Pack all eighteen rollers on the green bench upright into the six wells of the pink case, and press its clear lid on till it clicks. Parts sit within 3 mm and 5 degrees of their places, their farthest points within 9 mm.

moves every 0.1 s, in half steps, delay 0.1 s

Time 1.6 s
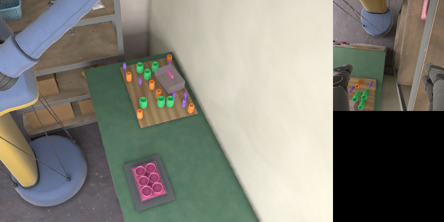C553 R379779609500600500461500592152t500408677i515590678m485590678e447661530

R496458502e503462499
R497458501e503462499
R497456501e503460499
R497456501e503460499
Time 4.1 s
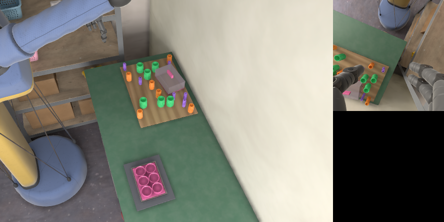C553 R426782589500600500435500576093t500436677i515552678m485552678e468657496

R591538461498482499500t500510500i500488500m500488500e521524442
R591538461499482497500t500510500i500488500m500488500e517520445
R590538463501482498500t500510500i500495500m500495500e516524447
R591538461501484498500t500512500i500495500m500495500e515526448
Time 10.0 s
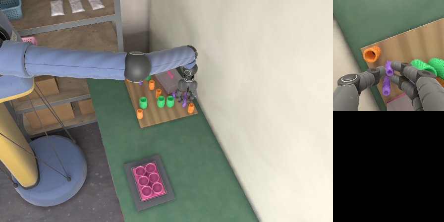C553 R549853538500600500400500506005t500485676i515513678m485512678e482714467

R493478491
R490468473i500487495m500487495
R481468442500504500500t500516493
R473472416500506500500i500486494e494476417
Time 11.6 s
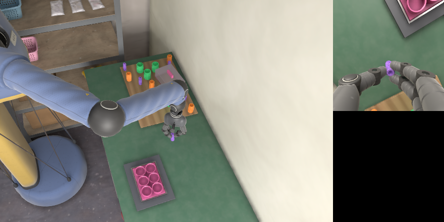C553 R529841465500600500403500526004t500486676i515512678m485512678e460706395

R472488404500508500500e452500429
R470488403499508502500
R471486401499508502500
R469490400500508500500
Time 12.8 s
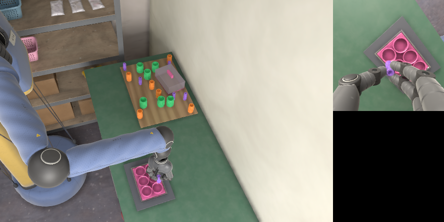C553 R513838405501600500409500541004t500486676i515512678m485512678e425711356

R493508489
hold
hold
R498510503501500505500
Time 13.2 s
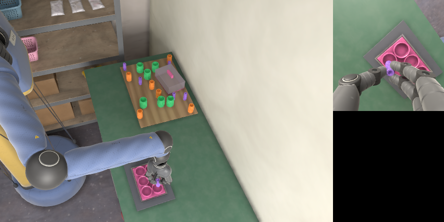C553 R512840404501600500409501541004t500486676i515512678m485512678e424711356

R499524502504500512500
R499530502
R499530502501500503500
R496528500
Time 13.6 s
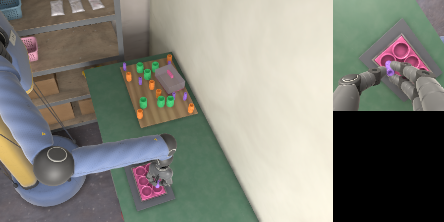C553 R512847404494600502409494541004t500486676i515512678m485512678e429712360

R496522500
R496514502
R496508502e504516505
Re503514502
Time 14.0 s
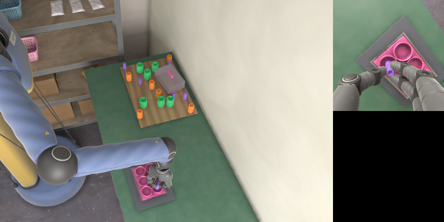C553 R512851404495600502409494541004t500486676i515512678m485512678e430714361

R497498501
hold
hold
R497498501500498500500t500513494i500489495m500489495
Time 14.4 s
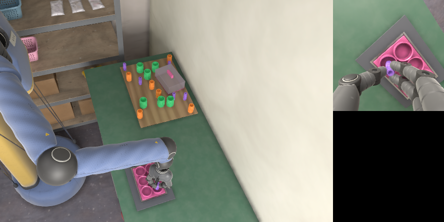C553 R512851404495600502409494541004t500486676i515512678m485512678e430714360

R497498501500496500500t500504499i500496499m500496499
R497498501500500500500t500499500i500501500m500501500
Rt500498500i500502500m500502500
R496500502500502500500t500497500i500503500m500503500
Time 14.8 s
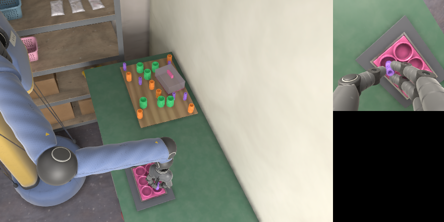C553 R512851404494600502409494541008t500484676i515514678m485514678e430714361

R496502502
R497502501
hold
hold
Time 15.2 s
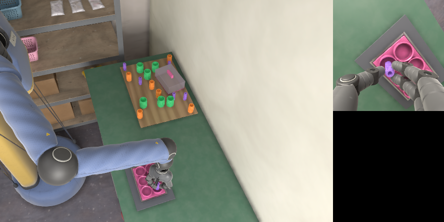C553 R512852404494600502409494541012t500481676i515516678m485516678e430715361

hold
R496496502500498500500t500493500i500509500m500509500
R496492502498496499500t500487500i500514500m500514500
R497476501498498496500m500513500
R497458505500500493500
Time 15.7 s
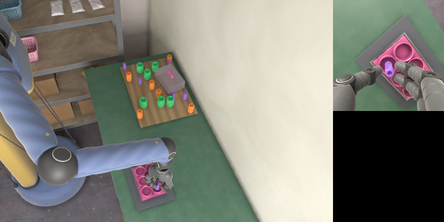C553 R512850404495600501408495540034t500471677i515527678m485527678e429714360

R489446522500500493500
R483444544497500493500
R479460574498500496500
R473482596e529494522
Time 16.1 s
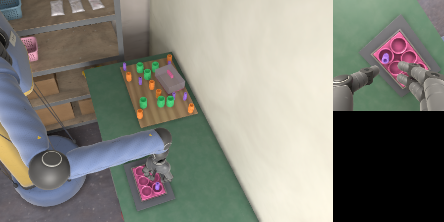C553 R510840413501600500408501540039t500468677i515530678m485531678e426713358

R471494606e538492530
R470498608e542496535
R469496605e542498535
R469494605e545496538
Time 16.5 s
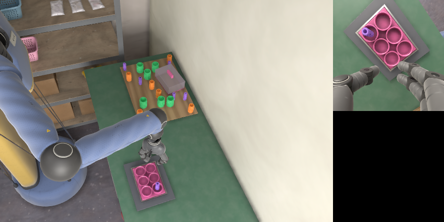C553 R504840436500600499408501540039t500468677i515530678m485531678e435711365

R468496607e550496549
R468498607e550498549
R469498605502502501500e550498553
R471498606
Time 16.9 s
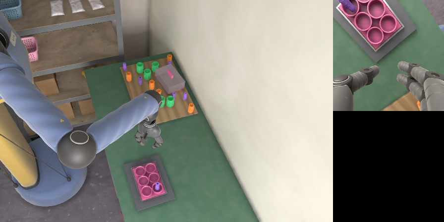C553 R497840460500600500409500541039t500468676i515530678m485531678e446710376

R471496606
R468496607
R468496607e551500570
R469498605
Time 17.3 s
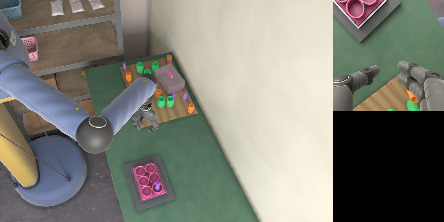C553 R491840483500600500409500541039t500468676i515530678m485531678e458710391

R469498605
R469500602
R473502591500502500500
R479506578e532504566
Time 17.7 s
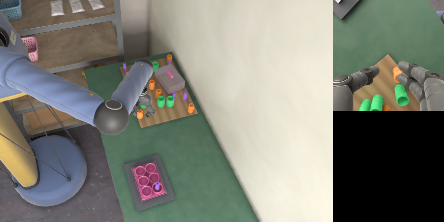C553 R485840506500600500409500541039t500468676i515530678m485531678e468712409

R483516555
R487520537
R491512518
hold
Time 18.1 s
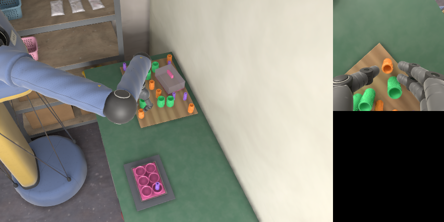C553 R483844514500600499409500542039t500468676i515530678m485531678e472714418

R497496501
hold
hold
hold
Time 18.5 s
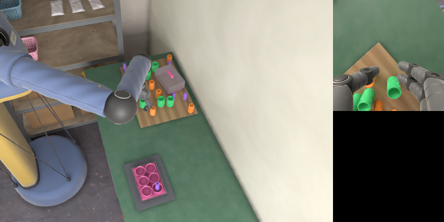C553 R483844514500600500409500542039t500468676i515530678m485531678e472714418

R501496503
R515492507
R532488512
R557490522
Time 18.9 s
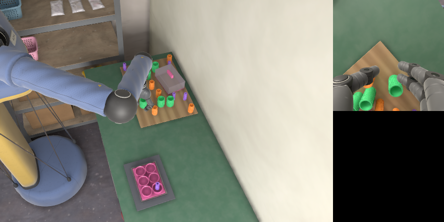C553 R487843516500600500409500542039t500468676i515530678m485531678e473713419

R574496528e515498537
R564504525e513502536
R544506517e509506524
R519502507e505506510
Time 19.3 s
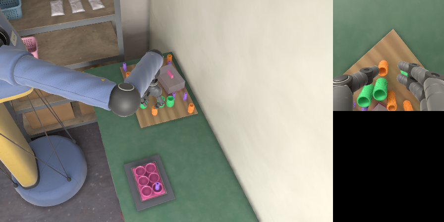C553 R501844521499600500409499542039t500468676i515530678m485531678e475713426

Re502506501
hold
hold
hold
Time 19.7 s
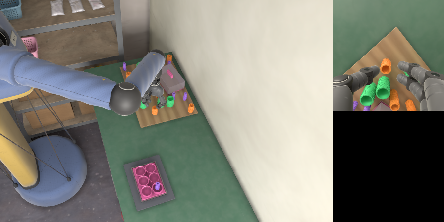C553 R501844521500600500409500542039t500468676i515530678m485531678e475713427

R499498502
R499498502
R499498502
hold
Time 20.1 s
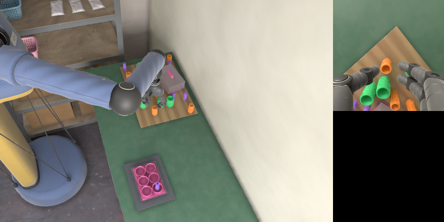C553 R502845521500600500409500542039t500468676i515530678m485531678e475713427

R497498501
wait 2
R504490505
R510486506
R512494507
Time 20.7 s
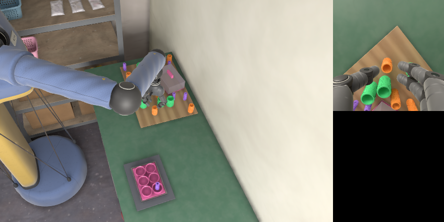C553 R503843521500600500409500542039t500468676i515530678m485531678e475713427

R513506506
hold
R499500502
hold
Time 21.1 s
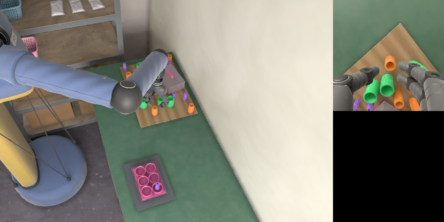C553 R506845522500600500409500542039t500468676i515530678m485531678e476714429

hold
hold
hold
R496496500
hold
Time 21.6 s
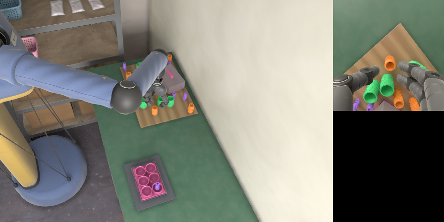C553 R505845522500600500409500542039t500468676i515530678m485531678e476714429

hold
R496496502
hold
R497500501i500499500m500499500
R495512501t500503499i500496499m500497499
R493526500t500501500i500499500m500499500
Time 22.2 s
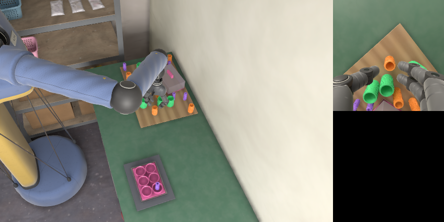C553 R505846522500600500409500542038t500469676i515529678m485530678e476715429

R493532500t500503499i500497499m500498499e502516508
R497532501t500500501i500501500m500499500
R498522503
R495512501
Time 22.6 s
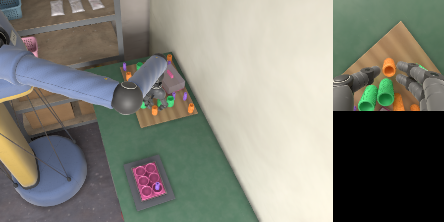C553 R504853522500600500409500542036t500470677i515528678m485528678e476718431

R497502501
hold
hold
hold
Rt500506499i500495500m500496500
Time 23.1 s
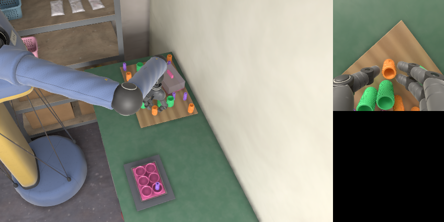C553 R504854522500600500409500542036t500470677i515529678m485528678e476718430

hold
Rt500506500i500495500m500496500
Rt500504500i500495500m500496500
Rt500504500i500495500m500496500
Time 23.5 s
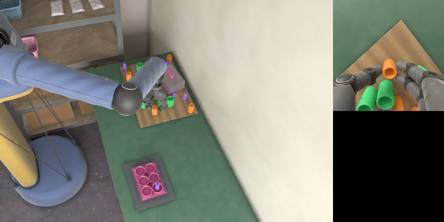C553 R504854522500600500409500542025t500476677i515523678m485524678e476718430

Rt500499500i500501500m500496500
Rt500501500i500499500m500501500
Rt500509497i500493498m500495498
Rt500518493i500487495m500489496
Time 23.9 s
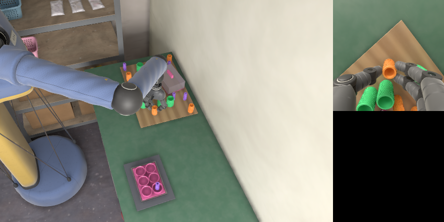C553 R504854522500600500409500542023t500477677i515522678m485522678e476718430

hold
R497488498i500487495m500488496
R496472491t500514495i500487496
R499462467
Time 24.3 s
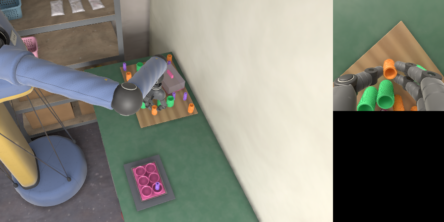C553 R504851521500600500409500542020t500479676i515522678m485521677e476717429

R503462434
R504468409
R505474398
R505480395500498500500e462482416
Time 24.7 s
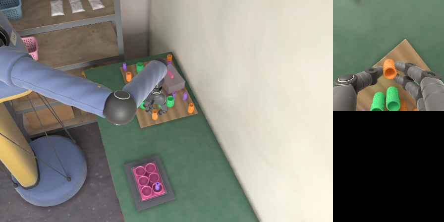C553 R506845503500600500409500542020t500479676i515522678m485521677e469713411

R505482395e460482420
R505480398e457488420
R504480397
R505480395
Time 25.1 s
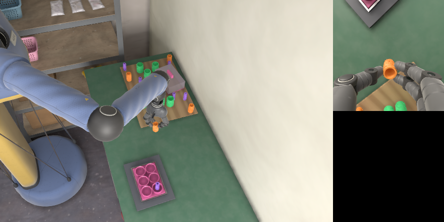C553 R507841479500600501409500541020t500479676i515522678m485521677e459710393

R505480395
R505480395
R504482397e450494440
R505480398
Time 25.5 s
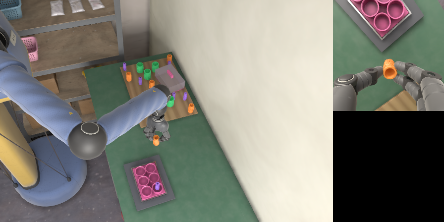C553 R509838456500600501409500541020t500479676i515522678m485521677e447709377

R505480398t500516494i500487496m500488496
R505480395
R505480395
R504480397i500485495m500487496
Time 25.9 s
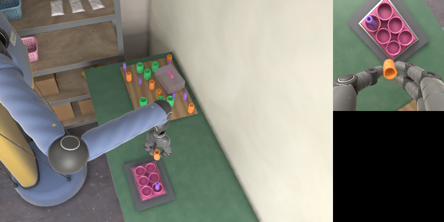C553 R510834433500600501409500541020t500479676i515522678m485521677e435710365

R504482397t500517493m500486495e454502463
R504484404t500518493i500484495m500485495e460500466
R504488416t500520492i500483494
R501500433
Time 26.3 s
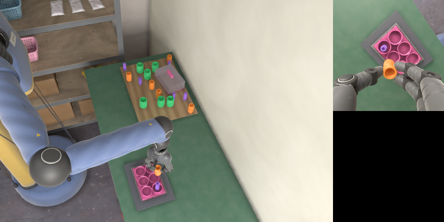C553 R512831411500600501409500541020t500479676i515522678m485521677e425710356

R500514453t500521491m500484494
R501514475
R499504490
hold
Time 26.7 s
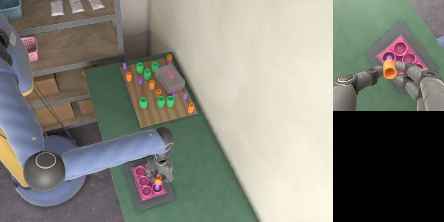C553 R512834404500600500409500541020t500479676i515522678m485521677e423712355

hold
hold
R498504503498500503500
R500514504499500506500
